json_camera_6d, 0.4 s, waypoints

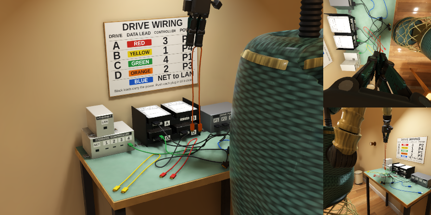R 108 -220 1281, -10 96 28, 18 29 -94, 3. Base. Camera 619, -3 -95 -30
{"arm": {"position": [0.108, -0.220, 1.281], "rotation": [0.977, 0.046, 0.207, 0.185, 0.293, -0.938], "gripper": 0.003}, "base": [0.000, 0.000, 0.000]}

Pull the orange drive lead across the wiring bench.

{"arm": {"position": [-0.036, -0.208, 1.258], "rotation": [0.887, -0.029, 0.461, 0.452, 0.251, -0.856], "gripper": 0.000}, "base": [0.000, 0.000, 0.000]}
